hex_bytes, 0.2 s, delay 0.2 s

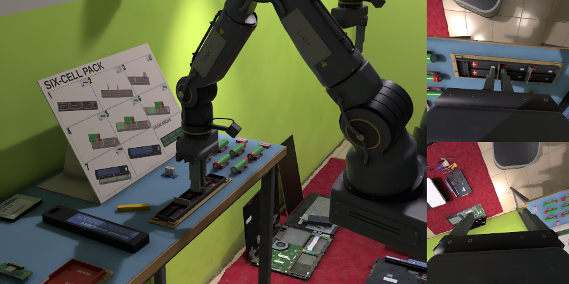R 357 392 1630, 0 100 0, -70 0 -72, 110. L -35 607 1260, 1 100 0, -48 0 -88, 13. Base. Camera 637, 0 37 93, 100 0 0

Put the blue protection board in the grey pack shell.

8008008008008008000007AC7D1758800800800E2D800800800
